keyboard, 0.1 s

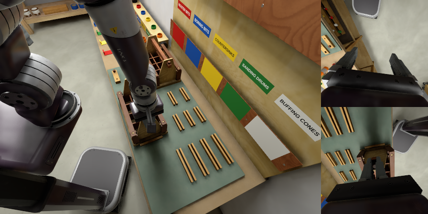R -42 490 258, 0 100 0, -92 0 -39, 13. L -614 379 594, 0 100 0, -99 0 13, 94. Base. Camera 679, 0 83 55, 100 0 0

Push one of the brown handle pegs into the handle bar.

R> d1 f3 x7
